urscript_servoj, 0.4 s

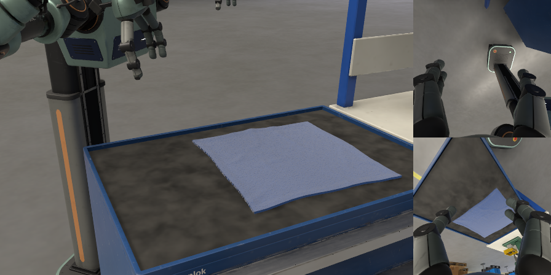R joints 35 82 117 -76 110 119, 393 -400 1177, 17 17 -97, -10 98 15, 89, tips 0 -56 146, 12 50 147, -12 50 147. L joints 19 144 128 -34 78 -69, 312 326 1220, 0 0 -100, 0 -100 0, 126, tips 0 75 145, 12 -74 147, -12 -74 147. Torso joints 692. Camera 785 -1105 1350, -33 86 -39, 94 35 -1
servoj([0.6107, 1.4378, 2.0435, -1.3227, 1.9240, 2.0778]) # right
rq_move(74) # right
set_thumb([0.000, -0.056, 0.146]) # right
set_index([0.012, 0.050, 0.147]) # right
set_middle([-0.012, 0.050, 0.147]) # right
servoj([0.3310, 2.5199, 2.2266, -0.5985, 1.3580, -1.1992]) # left
rq_move(0) # left
set_thumb([0.000, 0.075, 0.145]) # left
set_index([0.012, -0.074, 0.147]) # left
set_middle([-0.012, -0.074, 0.147]) # left
set_torso([0.692])

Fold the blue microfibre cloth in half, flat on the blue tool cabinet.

servoj([0.6116, 1.2057, 1.8235, -1.6370, 1.8824, 1.8983]) # right
rq_move(134) # right
set_thumb([0.000, -0.043, 0.146]) # right
set_index([0.012, 0.032, 0.147]) # right
set_middle([-0.012, 0.032, 0.147]) # right
servoj([0.3317, 2.5189, 2.2260, -0.5990, 1.3596, -1.1990]) # left
